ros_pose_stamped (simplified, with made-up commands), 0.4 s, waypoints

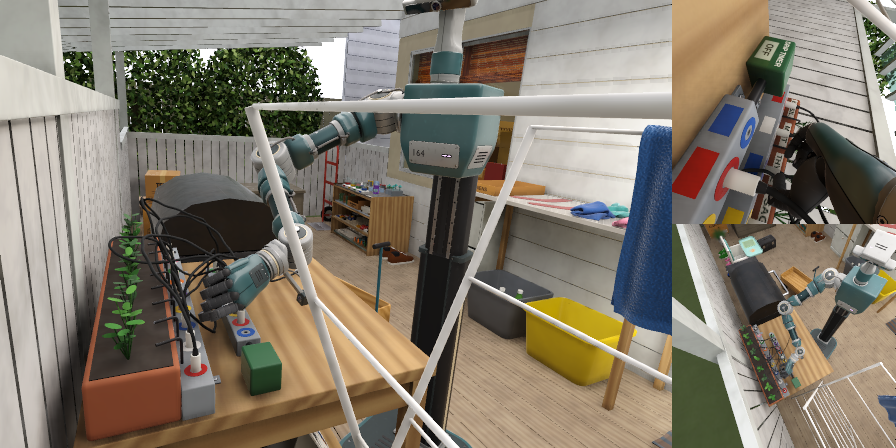R 684 -109 77, 67 -60 -44, 69 72 8, 14, tips 19 26 107, 17 66 108, 7 44 74, -10 40 65, -21 39 59. Base. Camera 1053 484 421, -76 -61 -25, -64 77 6
pose: {position: {x: 0.6843, y: -0.1088, z: 0.0775}, orientation: {x: 0.339, y: 0.779, z: -0.165, w: 0.501}}
gripper: {position: 0.0137}
thumb: {thumb_x: 0.0193, thumb_y: 0.0263, thumb_z: 0.1072}
index: {index_x: 0.0175, index_y: 0.0662, index_z: 0.1078}
middle: {middle_x: 0.0065, middle_y: 0.0439, middle_z: 0.0741}
ring: {ring_x: -0.0096, ring_y: 0.0401, ring_z: 0.0652}
little: {little_x: -0.0214, little_y: 0.0389, little_z: 0.0593}
base: {forward: 0.0000, left: 0.0000, turn_left: 0.000}

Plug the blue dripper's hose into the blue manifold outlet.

pose: {position: {x: 0.6000, y: -0.0692, z: 0.1509}, orientation: {x: 0.251, y: 0.883, z: -0.151, w: 0.367}}
gripper: {position: 0.0099}
thumb: {thumb_x: 0.0178, thumb_y: 0.0290, thumb_z: 0.1062}
index: {index_x: 0.0174, index_y: 0.0647, index_z: 0.1078}
middle: {middle_x: 0.0065, middle_y: 0.0438, middle_z: 0.0736}
ring: {ring_x: -0.0096, ring_y: 0.0403, ring_z: 0.0656}
little: {little_x: -0.0209, little_y: 0.0388, little_z: 0.0592}
base: {forward: 0.0000, left: 0.0000, turn_left: 0.001}
